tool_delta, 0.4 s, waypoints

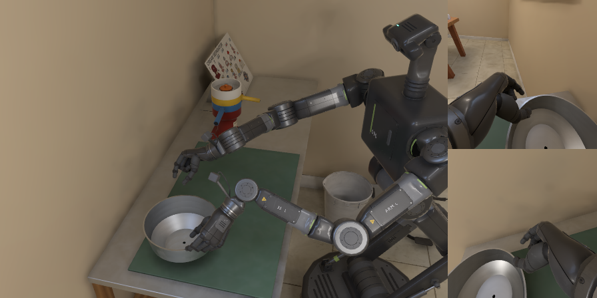R -175 877 1053, -50 72 -48, -69 0 72, 20, tips 15 22 124, 15 72 126, 7 43 74, -10 40 66, -21 39 59. L -125 908 802, -69 71 15, 21 0 98, 20, tips 15 -22 125, 15 -72 125, 6 -44 74, -10 -40 66, -22 -39 59. Base. Camera 1064, -2 59 81, 100 3 0

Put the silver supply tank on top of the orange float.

R495492538497502503499t500500500i500500500m500500500r500500500l500500499 L500500499500501501501t500500499i500500500m500500500r500501500l501499499 B500500500
